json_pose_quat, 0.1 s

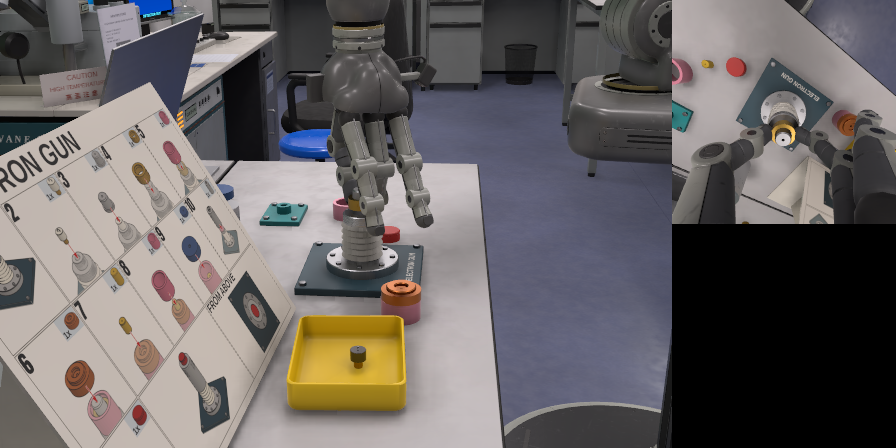R 389 489 107, -1 0 -100, -66 75 0, 25, tips 0 -26 175, 30 103 173, 0 22 177, -30 102 173. Camera 109 1430 427, 30 -89 -34, -95 -31 -2
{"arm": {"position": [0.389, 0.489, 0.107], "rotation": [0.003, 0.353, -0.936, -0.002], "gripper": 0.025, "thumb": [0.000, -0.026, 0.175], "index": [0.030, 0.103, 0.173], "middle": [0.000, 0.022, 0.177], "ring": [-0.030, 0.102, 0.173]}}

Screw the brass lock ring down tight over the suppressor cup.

{"arm": {"position": [0.390, 0.489, 0.108], "rotation": [0.002, 0.140, -0.990, 0.002], "gripper": 0.011, "thumb": [0.000, 0.001, 0.163], "index": [0.030, 0.109, 0.170], "middle": [0.000, -0.018, 0.156], "ring": [-0.030, 0.097, 0.175]}}
